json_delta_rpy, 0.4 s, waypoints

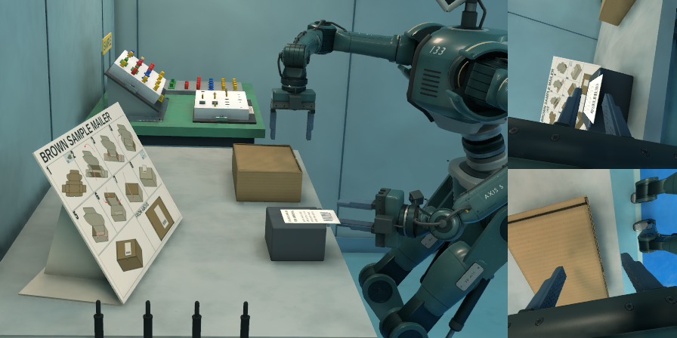R 458 -37 934, 0 0 -100, -100 0 0, 84. L 401 412 886, 87 -49 -8, -9 0 -100, 32. Base. Camera 709 1755 1398, -8 -95 -30, -100 7 4

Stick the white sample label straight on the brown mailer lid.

{"right": {"position": {"x": 0.1, "y": -0.1, "z": -0.5}}, "left": {"position": {"x": 12.0, "y": -0.3, "z": 0.5}, "rotation": {"roll": 0.0, "pitch": 0.1, "yaw": 0.5}, "grip": 0.22}, "base": {"forward": 0.1, "left": 0.0, "turn_left": 0.0}}
